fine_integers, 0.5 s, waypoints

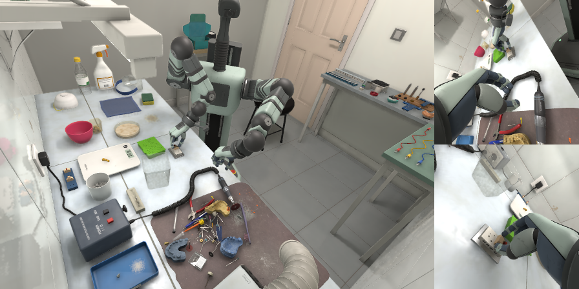R 404 -117 38, 9 -9 -99, 69 -71 13, 11, tips 12 23 104, 13 55 105, 6 38 53, -8 37 47. L 554 114 114, 0 -1 -100, 35 94 -1, 24, tips 12 -21 105, 20 -58 105, 5 -58 105, -8 -34 55. Base. Camera 1197 128 728, -78 -6 -62, -16 98 11
40367,-11702,3764,27985,11355,759,1094,1211,2302,10378,1271,5510,10544,573,3803,5313,-843,3663,4653,55400,11356,11424,-5532,-30916,88,2417,1223,-2099,10469,2015,-5758,10517,539,-5795,10546,-837,-3377,5510,0,0,0

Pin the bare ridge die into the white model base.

40328,-11781,4278,27986,11352,757,1230,1211,2202,10378,1271,5710,10544,573,3803,5814,-841,3438,5300,55383,11314,11435,-5532,-30916,64,2409,1214,-2110,10470,2017,-5836,10519,535,-5779,10542,-839,-3378,5492,4,3,0
